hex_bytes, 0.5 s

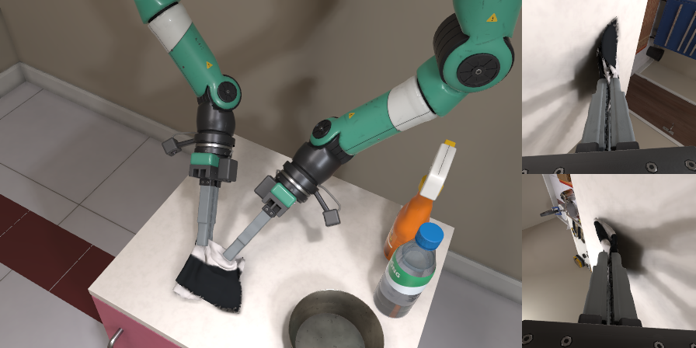R -47 666 448, -5 59 -81, 43 74 52, 3. L -1 666 424, -63 59 -50, -18 -74 -65, 3. Base. Camera 1451, 5 74 67, 100 -7 0

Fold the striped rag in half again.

8078307ED7CE80A812B1B8117C57E682F8037E1B4A800800800
